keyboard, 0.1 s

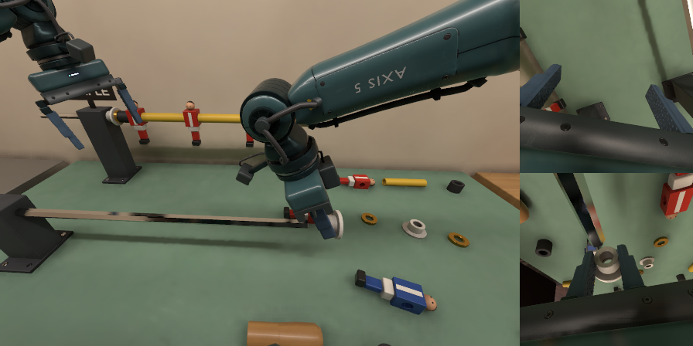R 109 253 235, 46 89 -2, 6 -1 100, 29. L -319 154 404, 22 98 4, -63 17 -76, 110. Base. Head 4 33. Camera 373, 0 55 84, 100 0 0

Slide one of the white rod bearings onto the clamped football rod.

R> a5 f1 s1 x12
